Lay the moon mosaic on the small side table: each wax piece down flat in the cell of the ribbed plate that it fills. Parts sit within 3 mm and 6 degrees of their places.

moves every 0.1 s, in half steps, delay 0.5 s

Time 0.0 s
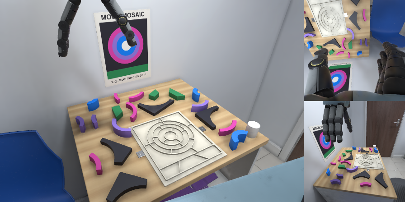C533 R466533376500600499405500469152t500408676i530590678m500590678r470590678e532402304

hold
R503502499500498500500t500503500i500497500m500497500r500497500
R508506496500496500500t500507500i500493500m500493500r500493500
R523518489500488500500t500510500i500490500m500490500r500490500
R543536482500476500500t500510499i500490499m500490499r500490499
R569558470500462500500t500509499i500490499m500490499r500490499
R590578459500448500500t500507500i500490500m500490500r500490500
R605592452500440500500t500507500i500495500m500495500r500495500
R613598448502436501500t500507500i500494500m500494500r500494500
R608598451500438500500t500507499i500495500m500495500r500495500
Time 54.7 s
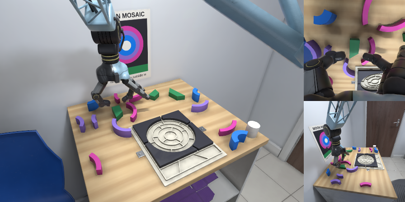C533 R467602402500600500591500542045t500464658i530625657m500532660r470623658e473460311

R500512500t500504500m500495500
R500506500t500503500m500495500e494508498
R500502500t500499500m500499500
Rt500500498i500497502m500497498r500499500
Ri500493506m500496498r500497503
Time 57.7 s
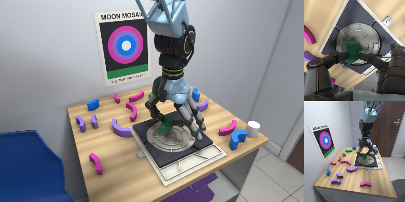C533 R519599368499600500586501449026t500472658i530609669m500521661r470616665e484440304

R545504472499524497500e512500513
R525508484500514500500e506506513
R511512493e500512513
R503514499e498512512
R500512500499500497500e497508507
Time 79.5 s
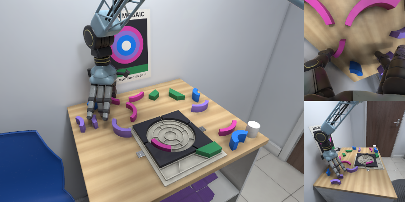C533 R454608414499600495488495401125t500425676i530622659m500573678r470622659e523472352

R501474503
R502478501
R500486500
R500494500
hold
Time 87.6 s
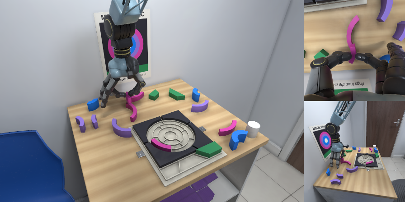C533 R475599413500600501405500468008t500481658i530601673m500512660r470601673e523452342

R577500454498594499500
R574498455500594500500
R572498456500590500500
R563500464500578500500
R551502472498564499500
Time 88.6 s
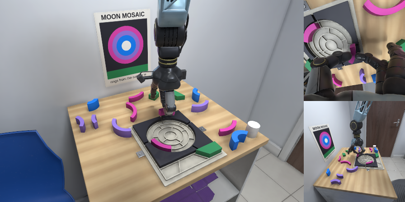C533 R516599389500600500489500599008t500481658i530600674m500512660r470600674e521433326

R500508500
hold
hold
hold
hold
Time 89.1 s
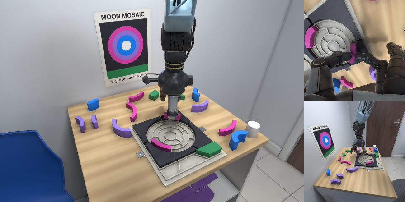C533 R519602387500600500505500600008t500481658i530600674m500512660r470600674e521434326

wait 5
R500506500498500499500
R499512502496500499500
R499518502494500498500
R499516502494500498500
R497512501
R498510499
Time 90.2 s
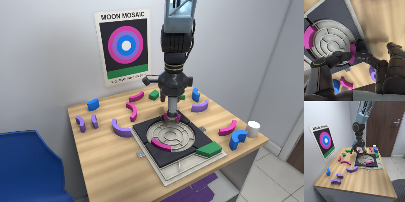C533 R519603387500600500505500600008t500481658i530600674m500512660r470600674e521434327

R500508500
R500506500
R500504500
R500502500
hold
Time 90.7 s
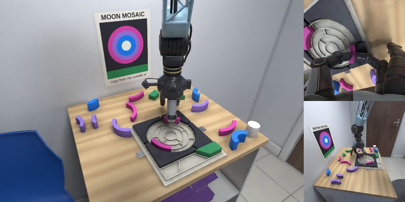C533 R519607387501600496505504600008t500481658i530600674m500512660r470600674e519438329

hold
hold
Rt500502499m500497499
Rt500501500m500499500
R500498500t500499500m500501500
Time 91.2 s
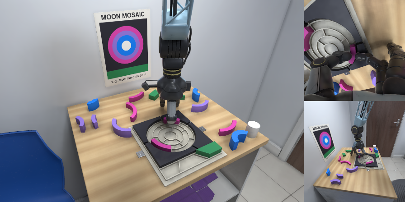C533 R519608387501600496505504600008t500481658i530600674m500512660r470600674e519439330

hold
R500494500t500498500m500502500
R500488500t500497500i500508496m500506500r500508496
R500476500t500494500i500515491m500509500r500515491
R496466500500494500500t500492500i500516490m500511500r500516489
R487466506500480500500t500489501i500515489m500511500r500514490
R474474512500464500500t500493499i500510492m500508500r500510492
R459488519500440500500t500496500i500507494m500505500r500507495
R445496527502418501500t500500499e497510507
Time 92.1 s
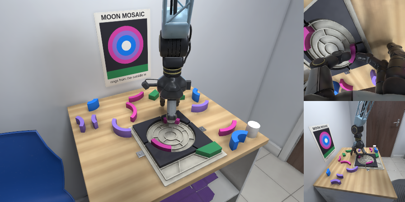C533 R519607387501600496505504600012t500479658i530602673m500514660r470602673e519438330

R437500532502402501500e501514515
R430500534502394501500r500502498
R430500534502392501500
R430500534501392503500
R432502534499396502500
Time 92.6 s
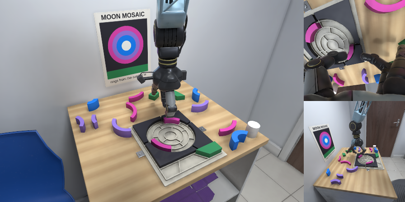C533 R514600390502600497478503598036t500469658i530622659m500528660r470622660e520435327

R436500534499402502500
R445500527499420502500
R459498519501440503500
R477500511501464503500
R490500505499482502500
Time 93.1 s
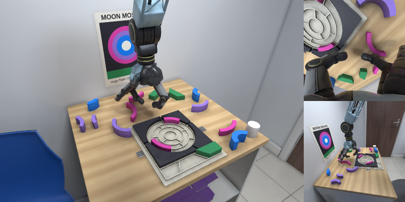C533 R496600399502600500408502538036t500469657i530624657m500529660r470624657e523440332

R497500503
hold
hold
hold
hold
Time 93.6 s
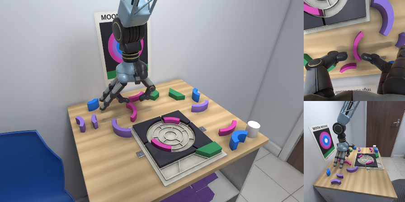C533 R483600405500600500404500473036t500469657i530624657m500529660r470624657e526446339

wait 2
R501506498t500503501m500496500
R501512498t500505501m500495500
R501520498m500495500
R500524500t500504500m500495500
R502526501t500503500m500495500
R502524501t500503499m500495500
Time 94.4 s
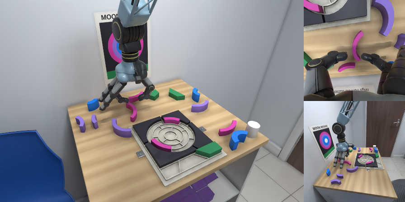C533 R483600405500600500404500471036t500469657i530624657m500529660r470624657e527446339

R500522500t500503499m500495500
R500520500t500504500m500495500
R500514500t500504500m500495500
R502508501t500504500m500495500
Rt500504500m500495500
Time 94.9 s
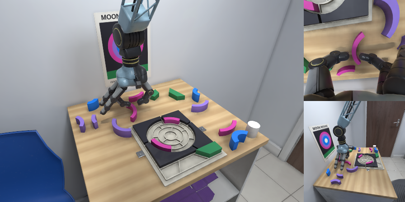C533 R483605405500600499404500471024t500474658i530624657m500522660r470624657e526450341

Rt500504500m500499500
Rt500501500m500501500
Rt500501498i500499501m500497498r500499501
Rt500501498i500493506m500494497r500493506
hold
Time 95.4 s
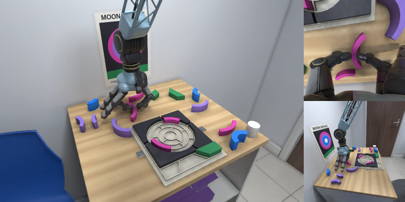C533 R483610405500600500404500471012t500479658i530624657m500514660r470624657e525452343

Rt500502499i500492506m500495498r500492506
R500496500i500492506r500492506
R500488500i500492506r500492506
R501470498t500503499i500492505r500492505
R501456498500502500500r500493505
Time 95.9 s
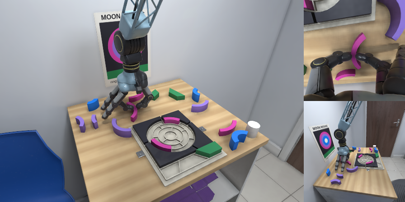C533 R483610405500600500404500471008t500481658i530621660m500512660r470621660e525452343

R501454498500508500500
R501464496500516500500i500495502r500495503
R506478489500534500500r500498501
R510490485500554500500
R512496479500576500500r500499500
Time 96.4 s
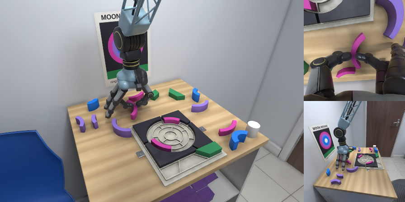C533 R483606405500600500404500471008t500481658i530608669m500512660r470609669e526450342

R515500476500590500500
R516498474500598500500e458482465
R517498472500600500500e456484464
R517500472500600500500e458486465
R517500472500600500500e461488468
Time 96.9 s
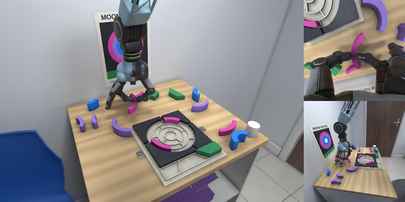C533 R485599403500600500400500495008t500481658i530602672m500512660r470604672e525444336

R519498473500600500500e461488468
R517498472500600500500e461490468
R517500472499600502500e461494468
R517500472500600500500
R517500472500598500500
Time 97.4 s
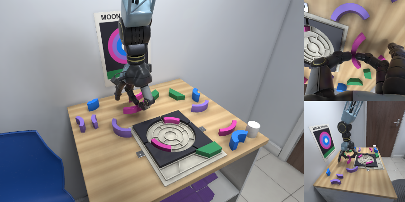C533 R489599395500600500440500580008t500481658i530602672m500512660r470603672e514439328

R517500472500598500500
R519500473500600500500
R517500472500600500500
R517500472500600500500
R516500474500600500500
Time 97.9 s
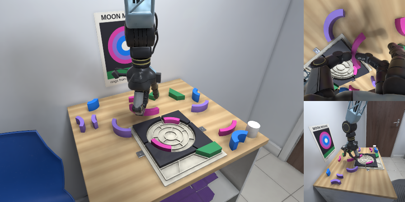C533 R494599388500600500529500596008t500481658i530602672m500512660r470603672e504437320

R516502474500596500500
R516502474500590500500
R514504480500574500500e467512479
R510506485500556500500e473512486
R503506491500534500500e484510492
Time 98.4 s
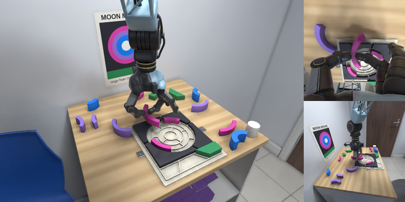C533 R499599381500600500594500534008t500481658i530602672m500512660r470603672e494437312

R504504495500516500500e493506497
hold
hold
R500500500500500500500
hold
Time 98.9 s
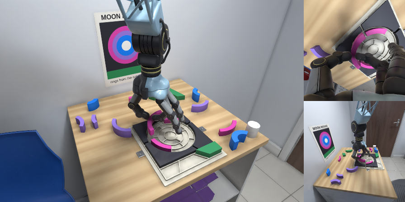C533 R502600375500600500594500467008t500481658i530602672m500512660r470603672e486439306

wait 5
R500506500
R503512499497500501500
R503518499
R502520501
R500518500
R500516500
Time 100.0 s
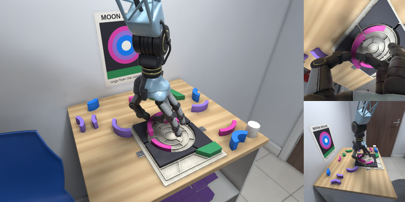C533 R502601375500600500593500463008t500481658i530602672m500512660r470603672e485440305

R500512500
R500510500
R500506500
R500506500
R502504501
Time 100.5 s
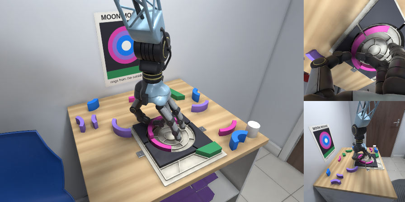C533 R502606375500600499593500463008t500481658i530602672m500512660r470603672e485443308

R502504501
hold
hold
hold
R502498501
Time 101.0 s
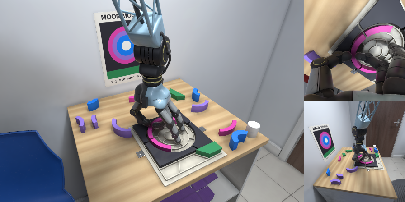C533 R502608375499600499593500463008t500481658i530602672m500512660r470603672e485444310

R502494501
R502484501
R502476501
R501470498
R499472497
R500478500
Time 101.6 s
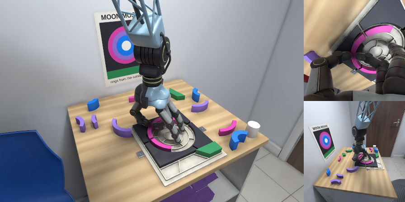C533 R502608375499600499593500463008t500481658i530602672m500512660r470603672e485444310

R502488501
hold
hold
hold
hold
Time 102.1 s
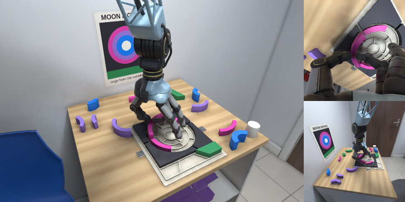C533 R502602375499600499593500463008t500481658i530602672m500512660r470603672e486441307

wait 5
R499506502494500500500
R497512501490500498500
R499518502488500498500
R500520500488500498500
R500518500492500499500
R500516500
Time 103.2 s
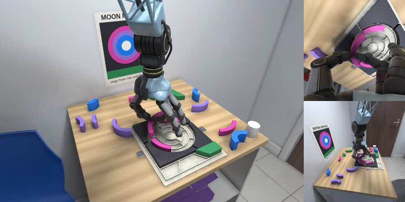C533 R503601375499600499593500463008t500481658i530602672m500512660r470603672e486440306

R500510500
R500508500
R500506500
R500506500
R500504500
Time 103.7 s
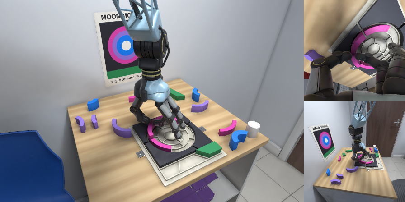C533 R502606375501599489593495463008t500481658i530602672m500512660r470603672e483446310

R500504500
hold
hold
hold
Rt500501500m500498499
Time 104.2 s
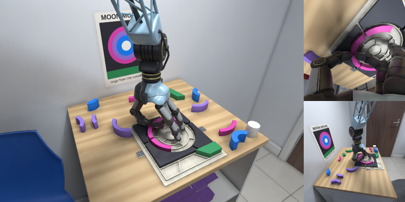C533 R502608375501599490593495463008t500481658i530602672m500512660r470603672e483448312

R502498501t500500501m500499500
Rt500499500m500501500
R500498500
R500494500t500498499m500502500
R500488500t500496500i500509495m500506500r500509495
R499476502t500494500i500516491m500509500r500514491
R498466506t500491500i500516489m500511500r500515489e496486482
R493468519500504500500t500489501i500512491m500512500r500512491
R489476536502508501500t500493501r500509493
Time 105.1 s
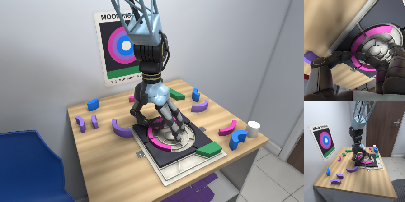C533 R502608375501599490593495463009t500480658i530602672m500512660r470603672e483448312

R481488561503516499500t500497500i500508493
R476494583504520500500t500500499i500505496r500502498
R467500599506522500500i500504496
R466500607506524500500
R466500609506526500500i500501499
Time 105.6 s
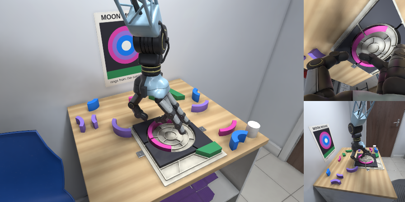C533 R502601377501599490592496462029t500472658i530618663m500524660r470619661e483445309

R465500611506526500500e492566540
R466500607508526501500e494566538
R467500599508524501500e497564537
R474502582506520500500
R481502563506514500500
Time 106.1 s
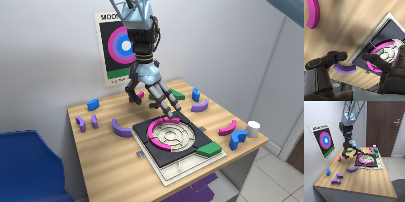C533 R495600399500600493584496446037t500469658i530624657m500529660r470624657e480456316

R488502538506508502500
R494500517
R498500506
hold
R500500500500500500500
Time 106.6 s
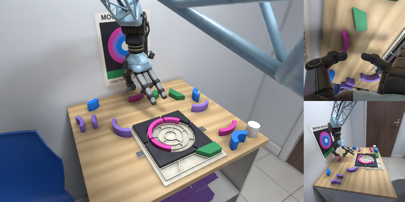C533 R487600425501600498570498428037t500469658i530625657m500529660r470624657e479473326

hold
hold
hold
hold
R502506501t500504500m500497500
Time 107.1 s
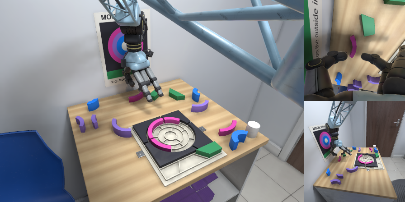C533 R485600431500600500567500426037t500469658i530625657m500529660r470624657e480476328

R502512501500502500500t500505500m500495500
R503520499m500495500
R503524499500502500500t500503500m500495500
R503526499t500503500m500495500
R502526501m500495500
R502524501t500503500m500495500
R500520500t500504500m500495500
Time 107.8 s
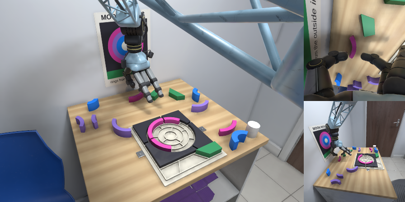C533 R485601431500600500567500426034t500470658i530625657m500528660r470624657e480477329

R500514500t500504500m500495500
R500508500t500504500m500495500
Rt500504500m500495500
Rt500504500m500495500
Rt500505500m500495500
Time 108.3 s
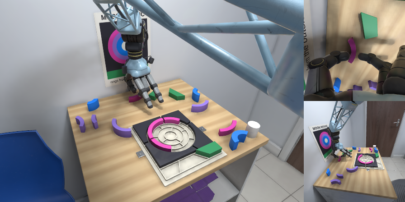C533 R486608431500600500566500425021t500475658i530625657m500519660r470624657e480481330

Rt500500499m500498499
Rt500502498i500495504m500496497r500496504
R500502500i500493506r500493506
Rt500503498i500493506m500495497r500493506
Ri500492506m500495498r500492506
